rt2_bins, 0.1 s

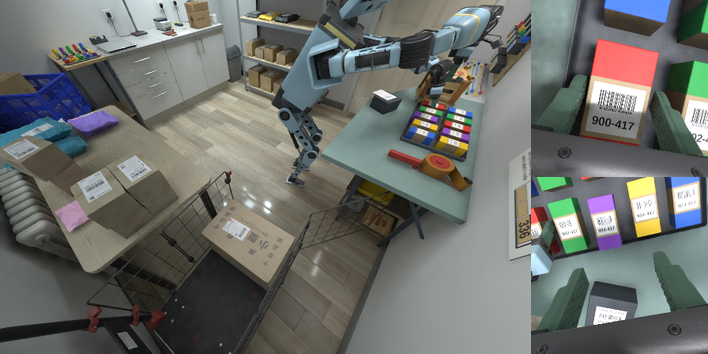R 606 -175 1108, 9 -3 -100, -35 -94 0, 65. L 713 -10 882, 37 -14 -92, -36 -93 0, 63. Base. Camera 77 -1295 1490, -21 60 -77, 95 30 -2

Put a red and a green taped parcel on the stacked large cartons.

0 128 128 128 128 128 128 105 128 128 128 128 128 128 146 128 128 128
